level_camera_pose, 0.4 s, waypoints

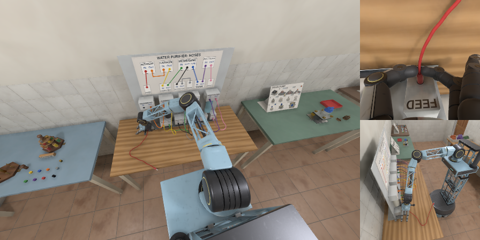R -339 1042 728, -6 98 21, -100 -5 -8, 5, tips 0 -16 157, 30 113 167, 0 12 159, -30 112 167. Base. Head -16 50. Camera 1894, 0 77 64, 100 0 0
R415761432494598521400495492005t500500500i500500500m500500500r500500500 B500500500 E500500

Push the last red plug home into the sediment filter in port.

R418753422496598522400495504026t500490501i500511491m500512502r500513490
